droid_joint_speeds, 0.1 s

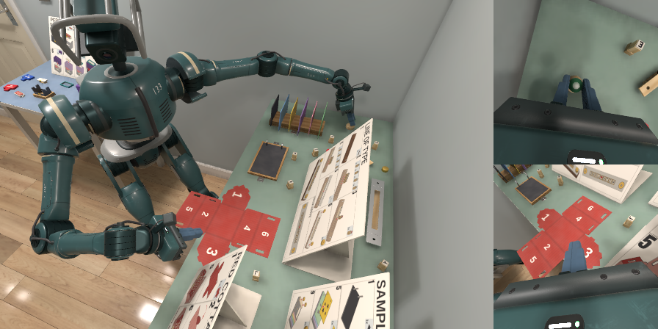R joints 49 33 -33 93 -89 81 -43, 517 -93 889, 10 78 -62, 99 -13 1, 0. L joints 84 74 -91 43 -87 57 1, 486 739 821, 39 24 -89, 52 -85 0, 24. Torso joints 271. Base. Camera 882 -231 1551, -51 45 -73, 67 75 -1

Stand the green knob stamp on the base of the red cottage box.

[0.00, 0.00, 0.00, 0.00, 0.00, 0.00, 0.00, 1.00, 0.35, 0.08, 0.08, 0.13, -0.27, 0.36, 0.06, 1.00, 0.000, 0.000, 0.000, 0.00]
